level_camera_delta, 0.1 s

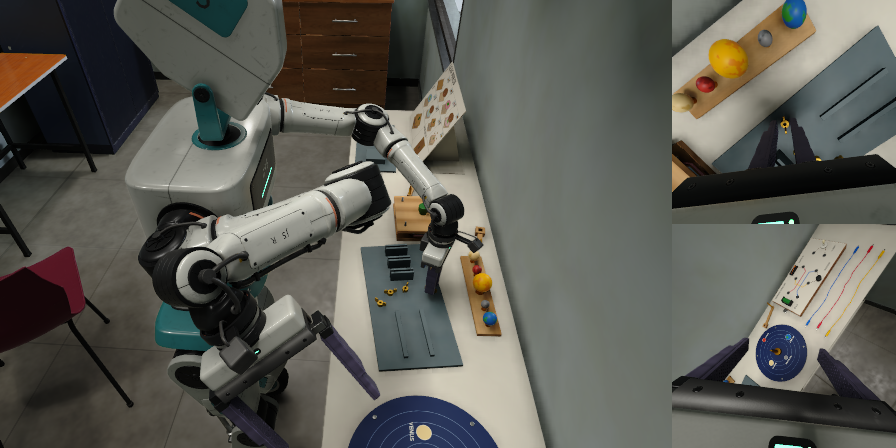R -17 583 283, 54 82 -19, -82 45 -36, 128. L 248 950 821, 0 100 0, -47 0 -88, 23. Base. Camera 986, 0 67 75, 100 1 0

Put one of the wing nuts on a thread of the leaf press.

R500500500 L500511500500500500500
